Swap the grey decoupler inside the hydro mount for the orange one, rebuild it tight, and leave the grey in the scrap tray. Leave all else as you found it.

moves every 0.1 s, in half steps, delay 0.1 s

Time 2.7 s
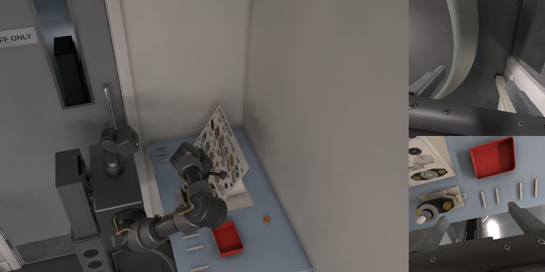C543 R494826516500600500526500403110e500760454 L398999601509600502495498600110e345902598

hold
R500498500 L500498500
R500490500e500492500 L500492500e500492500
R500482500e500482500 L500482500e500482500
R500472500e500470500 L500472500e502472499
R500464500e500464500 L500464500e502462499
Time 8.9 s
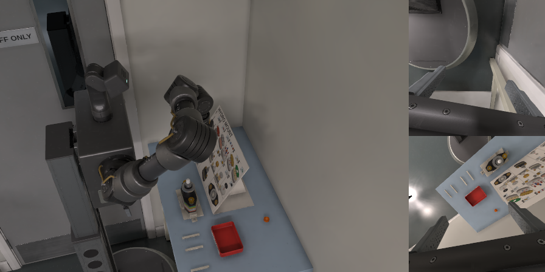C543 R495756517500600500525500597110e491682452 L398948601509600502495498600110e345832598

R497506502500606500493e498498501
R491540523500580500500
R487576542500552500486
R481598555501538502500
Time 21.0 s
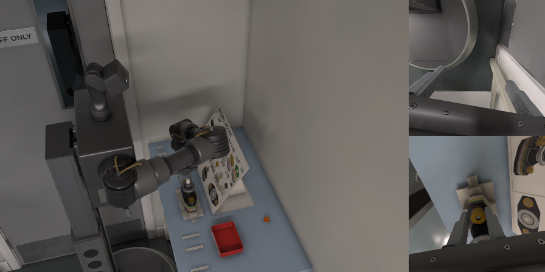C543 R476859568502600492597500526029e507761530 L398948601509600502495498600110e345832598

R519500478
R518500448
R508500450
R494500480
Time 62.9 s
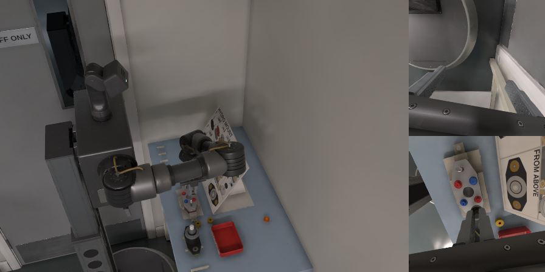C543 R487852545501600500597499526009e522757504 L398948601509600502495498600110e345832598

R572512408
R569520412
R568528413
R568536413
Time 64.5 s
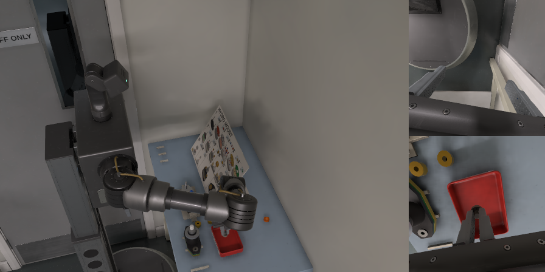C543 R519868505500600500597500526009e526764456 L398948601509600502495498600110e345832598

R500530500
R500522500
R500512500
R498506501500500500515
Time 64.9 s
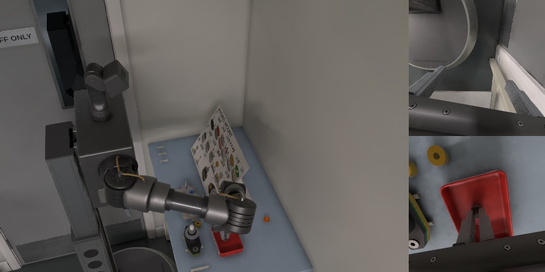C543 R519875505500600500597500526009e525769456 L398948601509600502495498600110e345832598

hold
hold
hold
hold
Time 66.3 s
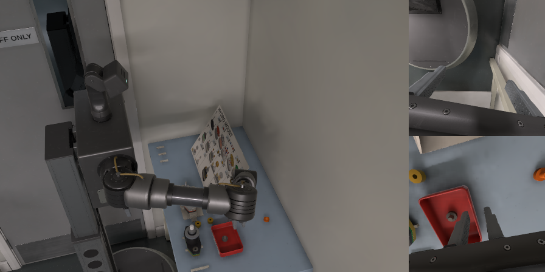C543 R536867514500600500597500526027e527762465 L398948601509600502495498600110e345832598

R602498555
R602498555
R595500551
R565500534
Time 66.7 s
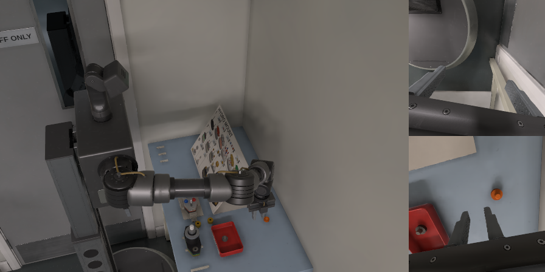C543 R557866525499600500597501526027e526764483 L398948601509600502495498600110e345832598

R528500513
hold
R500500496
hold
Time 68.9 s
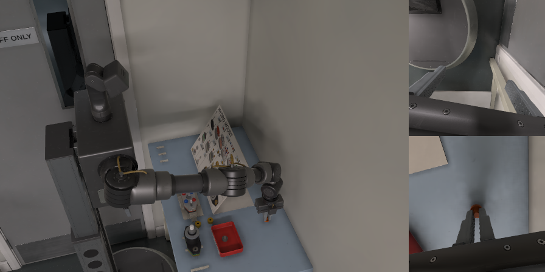C543 R564876530500600500597500526010e522775497 L398948601509600502495498600110e345832598

R435424495e526420423
R409446492e517446431
R397456493
R399460494
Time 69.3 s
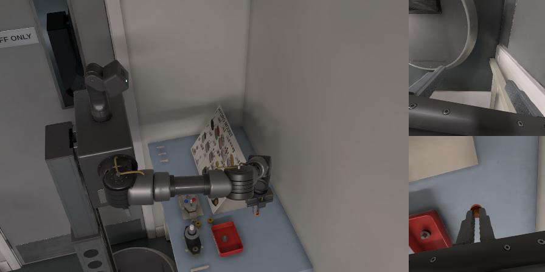C543 R550863529500600500597500526010e527762484 L398948601509600502495498600110e345832598

R397460495
R396460498
R396464505
R394470514e500484512
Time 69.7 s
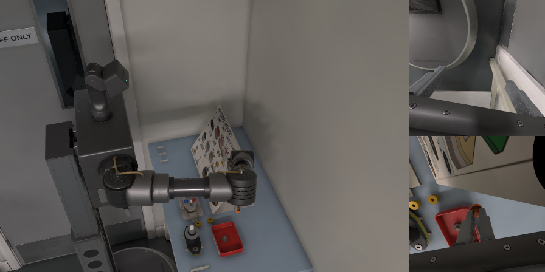C543 R530855528500600500597500526010e527757475 L398948601509600502495498600110e345832598

R395476525e500486536
R400482536
R403490549
R406498557
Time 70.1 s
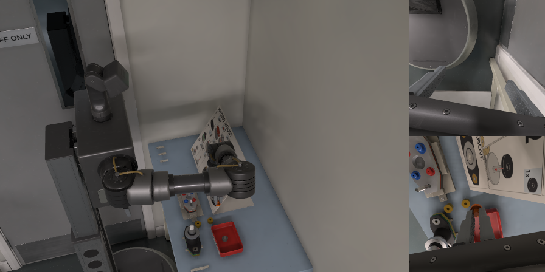C543 R509851534500600500597500526010e527755481 L398948601509600502495498600110e345832598

R408498560e482502597
R407500563e474486607
R412502562e470488608
R417508556
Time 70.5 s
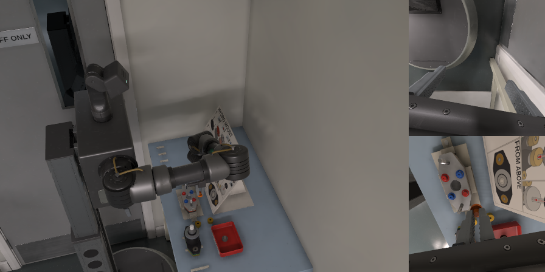C543 R490851546500600500597500526010e523755500 L398948601509600502495498600110e345833598

R441532541500500500500
R468554521
R490558507
R498550501
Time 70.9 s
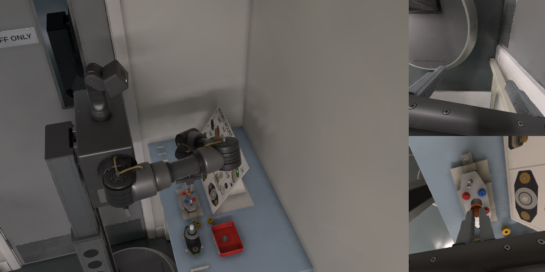C543 R480858553500600499597500526010e518760514 L398948601509600502495498600110e345832598

R502528499
hold
hold
hold
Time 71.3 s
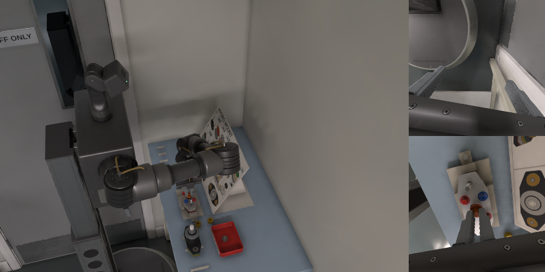C543 R480863553500600500597500526010e517766514 L398948601509600502495498600110e345832598

R500500500
R500502500
R500506500
R500506500
R499504498
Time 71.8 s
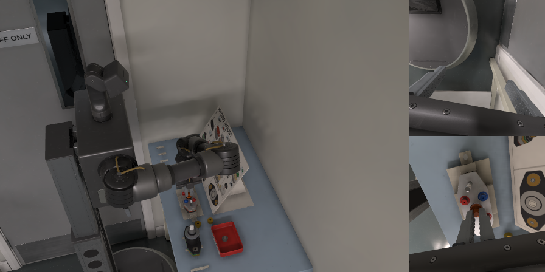C543 R480863553500600500597500526010e517766514 L398948601509600502495498600110e345832598

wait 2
R500500500
hold
R501502502
hold
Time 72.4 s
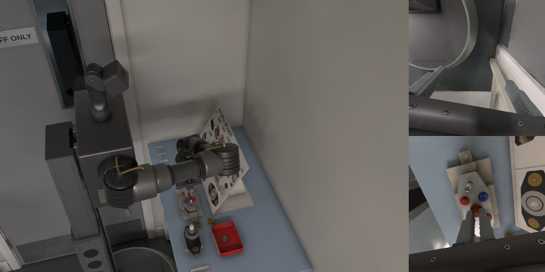C543 R480864553500600500597500526010e517766514 L398948601509600502495498600110e345832598

R500504500
R500506500
R500506500
R500508500
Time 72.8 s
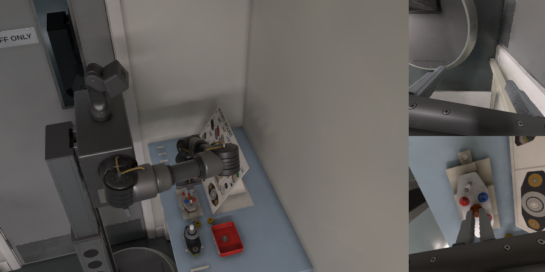C543 R480865553500600500597500526010e517767514 L398948601509600502495498600110e345832598

hold
hold
R500502500
hold
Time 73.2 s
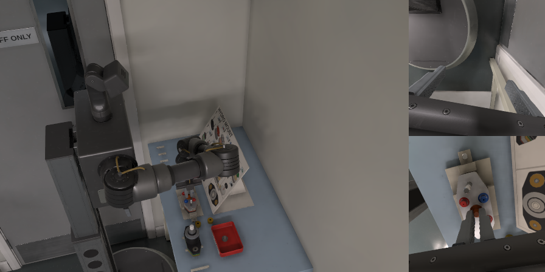C543 R480866553500600500597500526010e517768514 L398948601509600502495498600110e345832598

hold
R500504500
R500506500
R500508500
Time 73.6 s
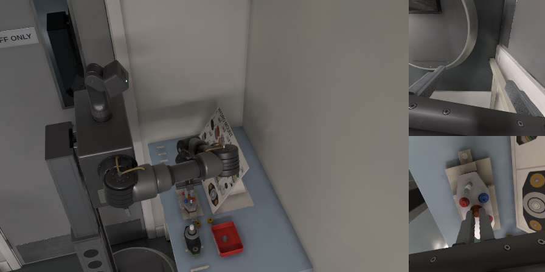C543 R480866553500600500597500526010e517768514 L398948601509600502495498600110e345832598

R500508500
hold
R500506500500500500510
hold
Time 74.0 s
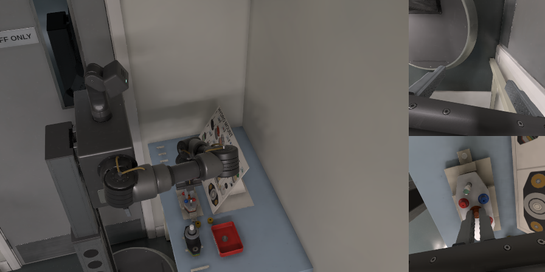C543 R480867553500600500597500526010e516769514 L398948601509600502495498600110e345832598

hold
hold
hold
hold
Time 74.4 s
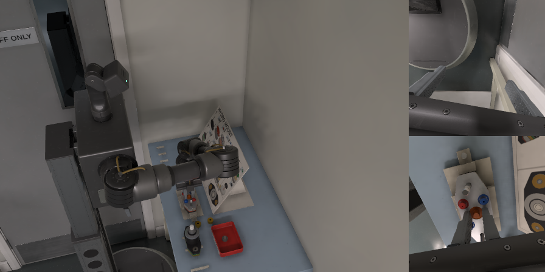C543 R480868553500600500597500526020e516769514 L398948601509600502495498600110e345832598

hold
R501458497e508462497
R506422491503500501507e516434485
R525420465508500502500e531430444
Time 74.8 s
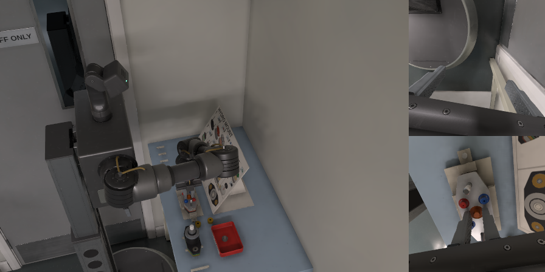C543 R480865553500600500597500526020e517767514 L398948601509600502495498600110e345832598

R540448436512500504509e544456395
R551464417515500505500
R553472413518500505507
R552474411518500505500
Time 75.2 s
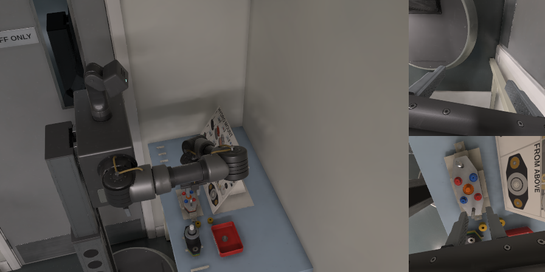C543 R487853543498600507597500526033e524757497 L398948601509600502495498600110e345832598

R548476412518500505507
R542478411518500505500
R536484408518500505506
R530488402517500504500e459502326
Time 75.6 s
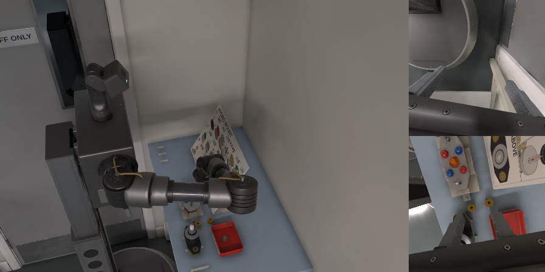C543 R497848525495598520597500526047e527755461 L398948601509600502495498600110e345832598

R522494402517500504508e443504335
R509504404518500505500e427512340
R496518405519500507507
R474538416519500507500
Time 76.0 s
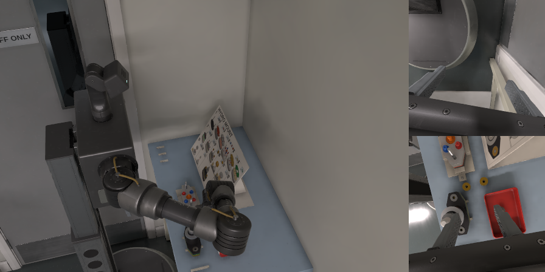C543 R501846505492594532597500526061e516757427 L398948601509600502495498600110e345832598

R457554430519500504507
R445566448519500504500
R443564460517500504500
R461542477511500502500
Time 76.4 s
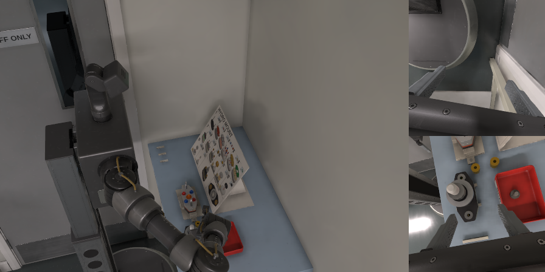C543 R494856490488589544597500526075e499766405 L398948601509600502495498600110e345832598

R485516491
hold
R501500502
hold
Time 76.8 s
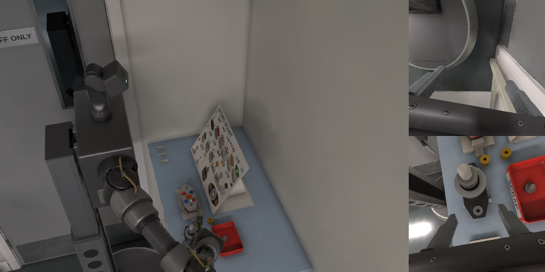C543 R489862487487587548597500526075e493769400 L398948601509600502495498600110e345832598

hold
hold
R498500501
hold
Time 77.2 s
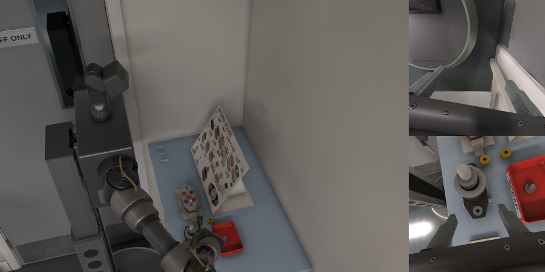C543 R489862487487587548597500526075e493769400 L398948601509600502495498600110e345832598

hold
hold
R493520519500500500497
R489542538500500500495
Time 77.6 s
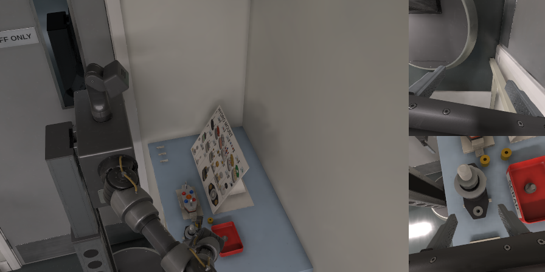C543 R489862488487587548597500526075e493769401 L398948601509600502495498600110e345832598

R487554546
R491550544500502500495e533542548
R489542538
R491532530
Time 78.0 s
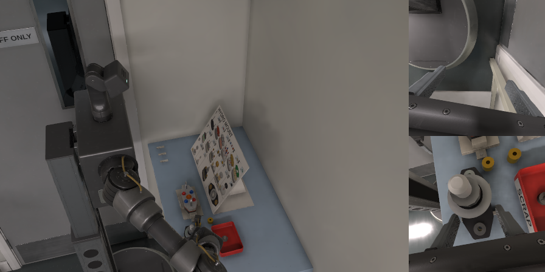C543 R486872497487587548597500526066e499777409 L398948601509600502495498600110e345832598

R495518518
hold
hold
hold
hold
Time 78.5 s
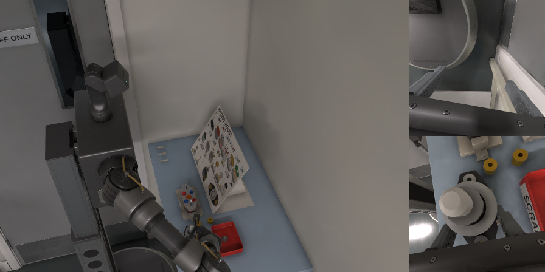C543 R485875500487586549597500525066e502782413 L398948601509600502495498600110e345832598

R500500500500500500479
hold
hold
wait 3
R500472500
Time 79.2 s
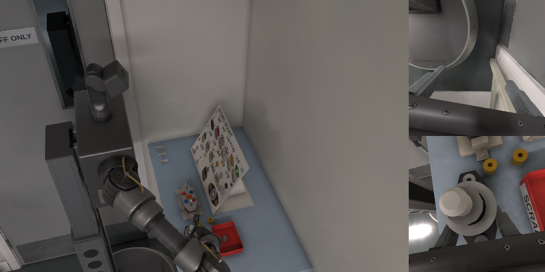C543 R485875500487586549597500525058e502781413 L398948601509600502495498600110e345832598

R499446506
R499428524
R497424543
R493424559
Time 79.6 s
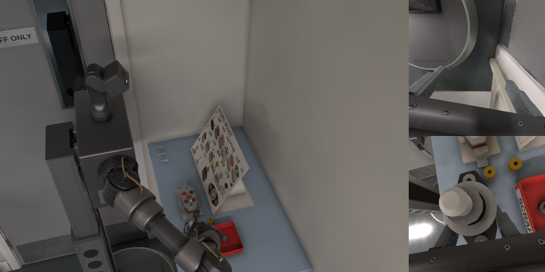C543 R485868501488587548597500525058e503777413 L398948601509600502495498600110e345832598

R494430568500498500500e556466571
R492440579e562472588
R492450586e561476601
R489468590e553486611
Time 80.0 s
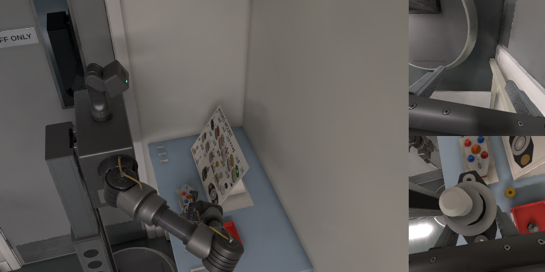C543 R484854514487587548597500526058e514771426 L398948601509600502495498600110e345832598

R490482595e545496616
R489492598e537500619
R490494599e528500617
R489494598e519498614
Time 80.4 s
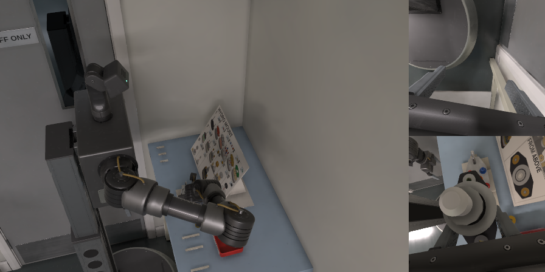C543 R482851533487587548597500526058e523770450 L398948601509600502495498600110e345832598

R489496590e511500602
R493506562e502512565
R496514531e497518528
R499512506503500501500e495514503
